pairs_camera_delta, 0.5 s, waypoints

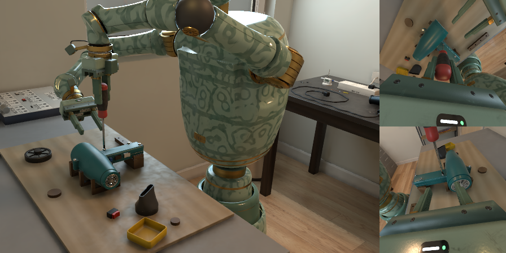R -311 5 1204, 54 68 -50, -78 19 -59, 56. L -249 -81 1089, -3 93 36, 37 -32 87, 29. Base. Camera 586, 4 -93 -37

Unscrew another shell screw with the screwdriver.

R: position x=-1 y=+0 z=+0 | L: position x=-2 y=+4 z=+2 rotation rx=+3.3 ry=-64.3 rz=-24.9 grip=-28
